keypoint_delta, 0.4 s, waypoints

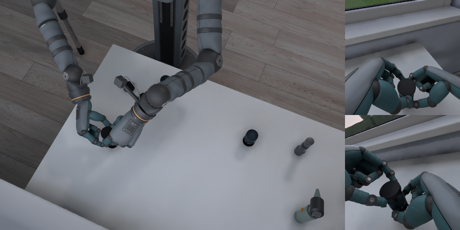R -187 1043 384, 73 57 -37, -45 0 -90, 19, tips 17 23 124, 15 68 125, 7 45 63, -10 42 56, -22 41 51. L -175 993 380, -48 85 22, 42 0 91, 20, tips 14 -23 124, 16 -72 125, 7 -44 65, -10 -41 58, -21 -40 52. Camera 1105, 1 91 41, 100 -1 0

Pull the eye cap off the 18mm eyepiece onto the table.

R500500500494499486507499514t503541483i507460480m500500500r500500500l500500501 L500493500495500487507500514t505460484i505541483m500499498r500500499l500499499
